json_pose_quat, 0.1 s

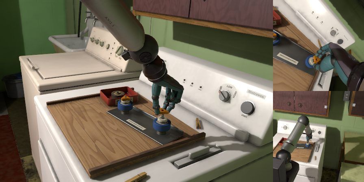R 706 -10 108, 0 0 -100, 97 22 0, 26, tips 15 23 125, 24 64 126, 6 64 126, -10 41 60, -22 41 54. Base. Camera 276 -601 445, 45 81 -36, 88 -47 4
{"arm": {"position": [0.706, -0.010, 0.108], "rotation": [0.000, 0.623, 0.782, 0.000], "gripper": 0.026, "thumb": [0.015, 0.023, 0.125], "index": [0.024, 0.064, 0.126], "middle": [0.006, 0.064, 0.126], "ring": [-0.010, 0.041, 0.060], "little": [-0.022, 0.041, 0.054]}, "base": [0.000, 0.000, 0.000]}

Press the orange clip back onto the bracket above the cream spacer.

{"arm": {"position": [0.708, -0.010, 0.101], "rotation": [0.001, 0.622, 0.783, 0.001], "gripper": 0.011, "thumb": [0.016, 0.029, 0.124], "index": [0.024, 0.061, 0.125], "middle": [0.006, 0.061, 0.125], "little": [-0.021, 0.040, 0.055]}}
